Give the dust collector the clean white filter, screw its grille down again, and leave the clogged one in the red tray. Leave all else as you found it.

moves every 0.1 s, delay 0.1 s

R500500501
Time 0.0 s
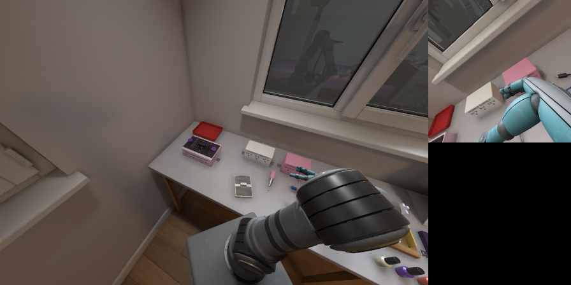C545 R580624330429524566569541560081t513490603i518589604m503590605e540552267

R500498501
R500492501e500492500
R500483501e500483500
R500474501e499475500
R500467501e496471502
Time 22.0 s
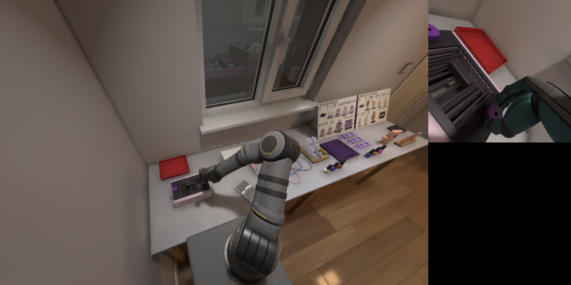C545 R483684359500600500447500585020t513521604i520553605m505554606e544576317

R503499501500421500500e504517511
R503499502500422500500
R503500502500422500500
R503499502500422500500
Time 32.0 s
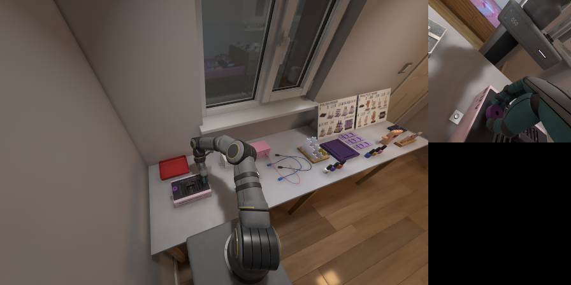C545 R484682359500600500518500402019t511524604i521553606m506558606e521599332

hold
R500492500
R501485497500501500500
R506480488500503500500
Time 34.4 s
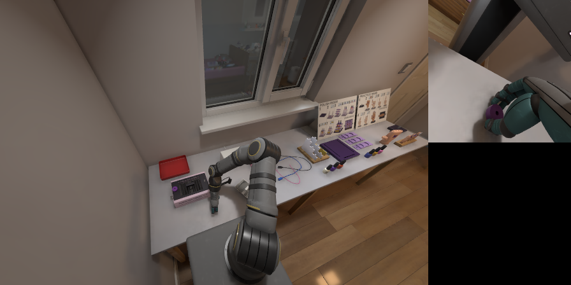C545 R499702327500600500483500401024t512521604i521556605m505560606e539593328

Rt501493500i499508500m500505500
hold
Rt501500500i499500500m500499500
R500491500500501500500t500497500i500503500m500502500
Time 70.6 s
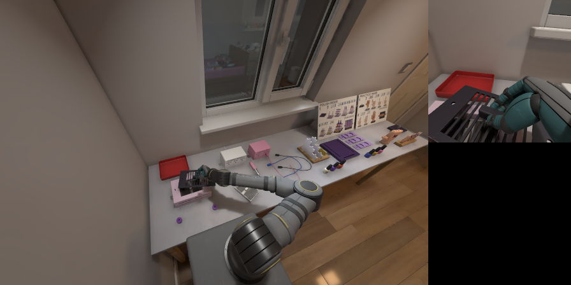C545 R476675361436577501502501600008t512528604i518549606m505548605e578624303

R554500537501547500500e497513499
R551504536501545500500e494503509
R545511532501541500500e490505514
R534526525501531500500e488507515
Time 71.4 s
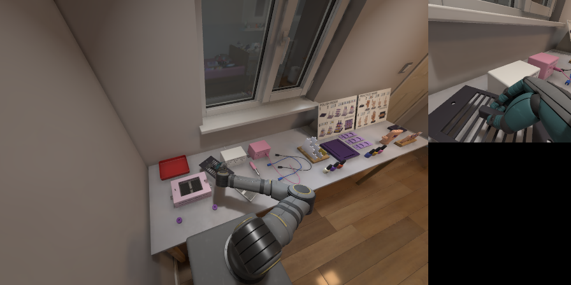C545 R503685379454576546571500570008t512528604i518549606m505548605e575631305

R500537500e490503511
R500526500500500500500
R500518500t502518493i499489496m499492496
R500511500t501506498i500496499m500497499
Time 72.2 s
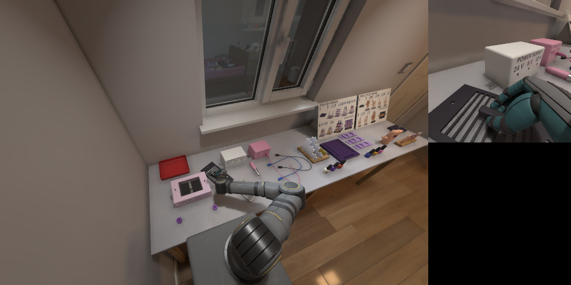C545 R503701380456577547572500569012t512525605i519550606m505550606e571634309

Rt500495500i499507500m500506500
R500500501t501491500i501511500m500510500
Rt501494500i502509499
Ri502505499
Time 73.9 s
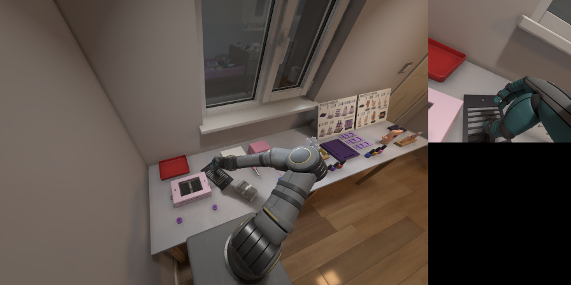C545 R496678374472596495483500599031t513517605i520561605m505561606e561583312

R453495469516435479500
R454497466519436482500
R455499464522436485500
R457500463524436489500
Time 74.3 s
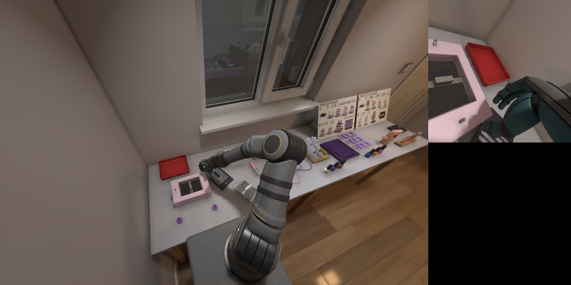C545 R483676366499600501424499565031t513517605i520561605m505561606e542571313

R459501465524438493500
R464501468523443497500
R471502475520452500500
R480504482515463502500
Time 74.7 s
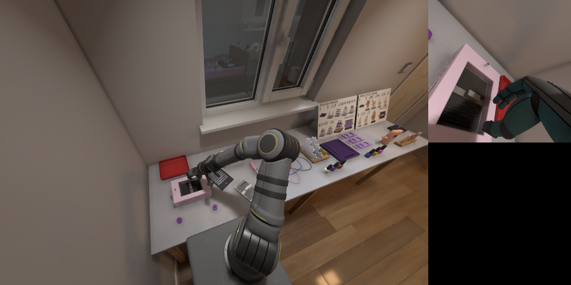C545 R470676356501596527400500504031t513517605i520561605m505561606e541573316

R488506489510474502500
R494505495506485502500
hold
hold
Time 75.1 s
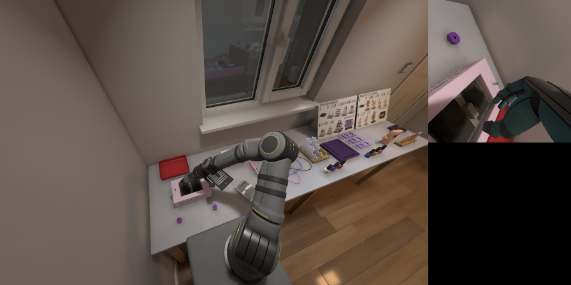C545 R464677352488592538405500470031t513517605i520561605m505561606e544578319

hold
hold
R501508500
R501516500
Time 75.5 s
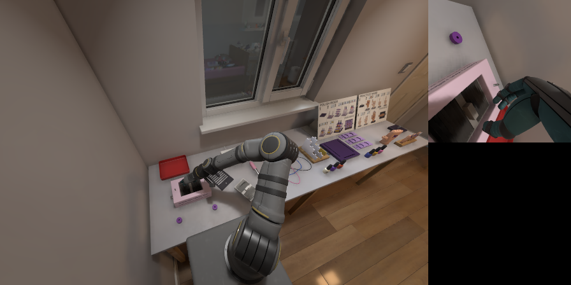C545 R464678352487591539405500468031t513517605i520561605m505561606e544579319

R501522500
R501523499
R500520499
R500518499t500504500i500497500m500497500
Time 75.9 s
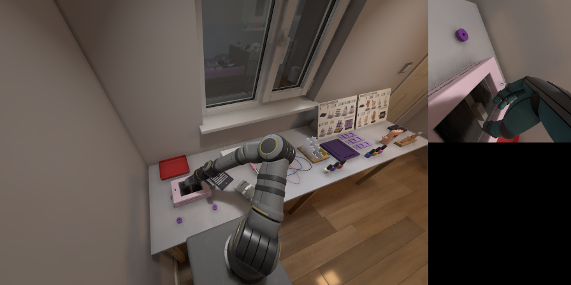C545 R464684352487591539405500468031t513517605i520561605m505561606e545584322

R500515500t500506500i500495500m500494500
R500513500t500506500
R501509500t500505500i500495500m500494500
Rt500505500i500495500m500494500
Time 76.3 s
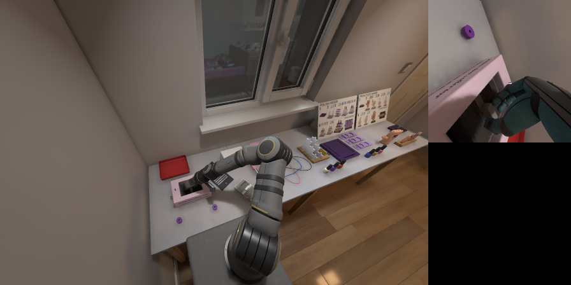C545 R464689351487591539405500468021t513523605i520557605m505556606e545588324

Rt500504500i500495500m500494500
R500501500t500505500i500495500m500494500
Rt500505500i500495500
Rt500505500i500495500m500499499
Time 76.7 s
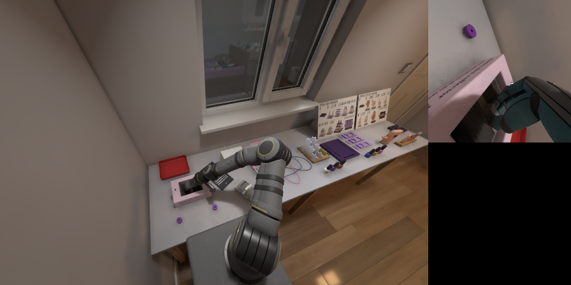C545 R464690351487591539405500468010t513528605i520551606m505550606e546590325

Rt500504499i500498499m500497498
Rt501511496i499496498m500493497
Rt502517493i498492497m500490496
Rt502519492i498491496m499489495
Ri499490497m499489495
hold
R500498501i499491497
R501493501
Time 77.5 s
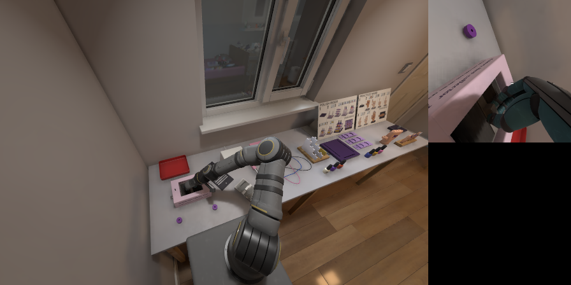C545 R464690351487591539405500468007t513530604i520549605m505549606e546590325

R501487501
R501482500
R501479500
R500478500
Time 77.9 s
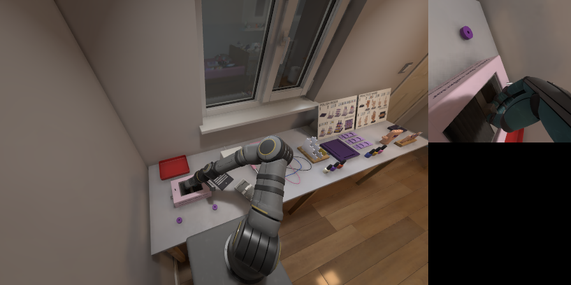C545 R464686351487591539405500468007t513530604i520549605m505549606e546587324

R500477501
R500474501
R499471502
R490472512
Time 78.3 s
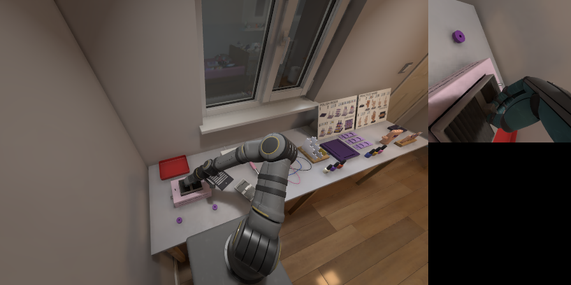C545 R464679352487591539405500468007t513529604i520549605m505549605e545581320

R480476525e473484498
R468484539
R460491548
R455496553
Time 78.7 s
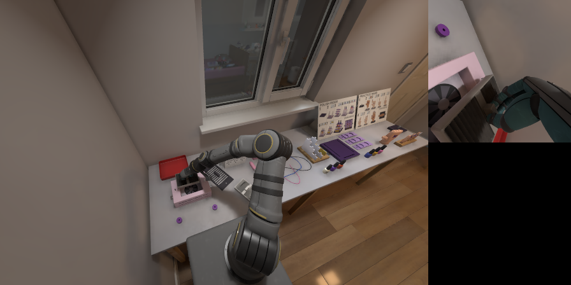C545 R458672359487591539405500468007t513530604i520549605m505549605e539576319

R454498555
R453499556
R454499556
R455502554
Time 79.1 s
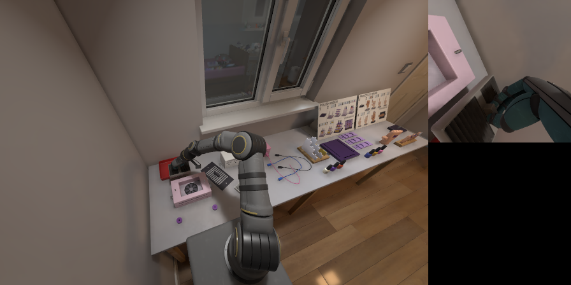C545 R444672376487592538405500468007t513530604i520549605m505549605e524582325

R459508550
R468522539
R478537528
R488548515
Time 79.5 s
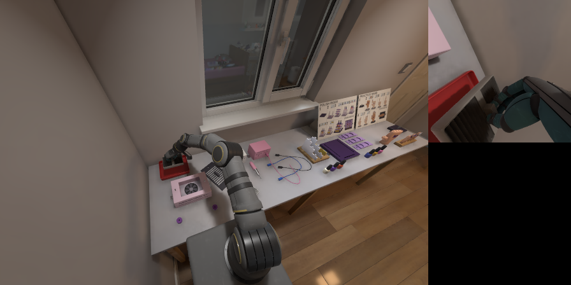C545 R432675391487592538405500468007t513530604i520549605m505549605e509595329

R495551508
R499545503
R501536501
R501526500
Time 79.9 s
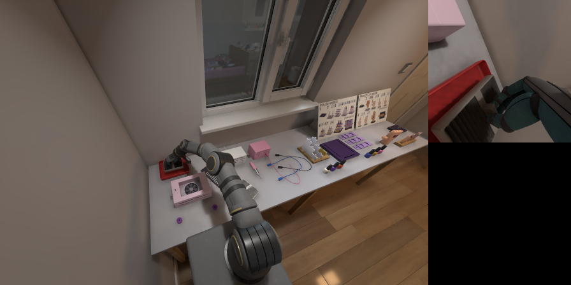C545 R430690394487591538405500468007t513530604i520549605m505549605e503611331

R501518500t501514495i498493497m500493497
R501511500t500505499i499498499m500497499
Rt500499500i500501500m500501500
R500502500t500499500i501501500
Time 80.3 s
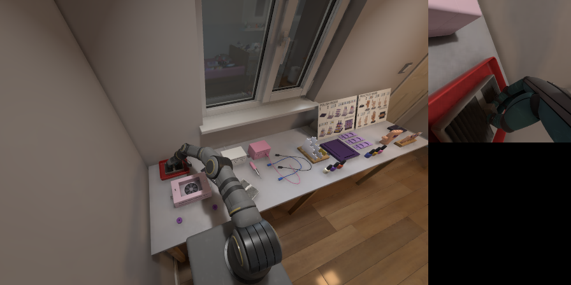C545 R430696394487591539405500468008t513529605i520549605m506549606e502616330

Rt500499500i500502500m500502500
Rt500498500i500502500m500502500
Rt500495499i500505500m500507499
Rt500492499i500508500m500509499
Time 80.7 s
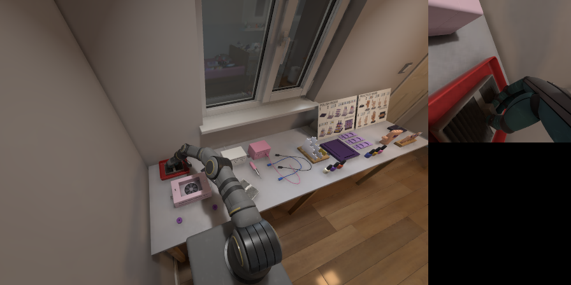C545 R430696394487591539405500468013t513526605i520552605m506551606e502617330

Rt500494500m500507500
hold
Rm500501500
R501499500
R502499500
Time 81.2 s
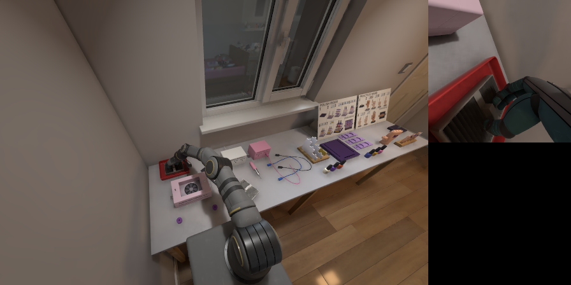C545 R430696394487591539405500468027t513520605i520559605m506559605e502617330

hold
hold
hold
R501488500500501500500t500498500i500501500m500501500
R501476499500502500500
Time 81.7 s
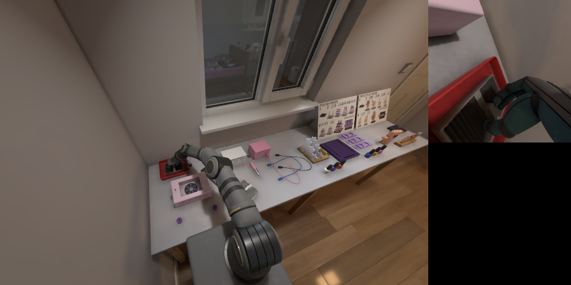C545 R430696394487591539405500468027t513520605i520559605m506559605e502617331

R504459499500505500500
R508450497500509500500
R519450494500513500500
R531457489500515500500
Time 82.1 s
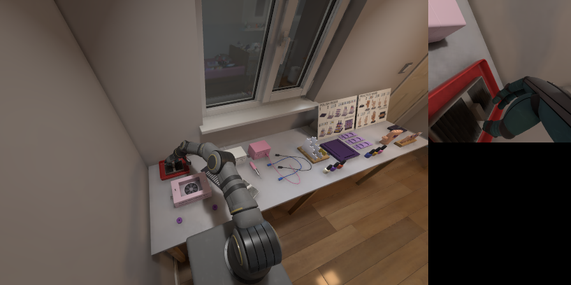C545 R431687394489591539404500472030t513518605i520560605m506560605e505607331

R546472484499516500500
R558485480499516500500
R566495477499516500500
R569499476499516500500
